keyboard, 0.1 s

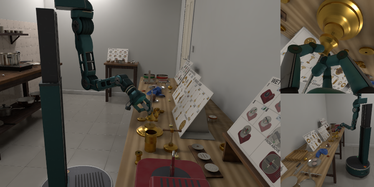R 62 420 1114, 58 81 12, -34 11 93, 25, tips 0 -17 143, -19 -11 99, -21 12 158. Base. Camera 535, 1 26 96, 100 -4 0

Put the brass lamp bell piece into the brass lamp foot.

> f7 x15
